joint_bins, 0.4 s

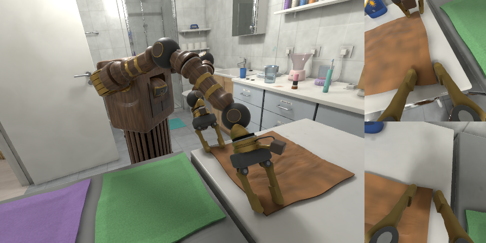R joints 113 1 -21 64 -12 -21 54, 672 -435 21, 43 -43 -79, -74 -68 -4, 40. L joints 99 -13 64 79 49 38 -105, 497 -241 20, 52 -54 -66, -74 -67 -4, 40. Torso joints 331. Camera 645 -777 370, -41 82 -40, 91 41 -8

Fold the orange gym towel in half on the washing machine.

129 129 129 128 128 128 127 0 129 127 128 128 129 128 128 69 128
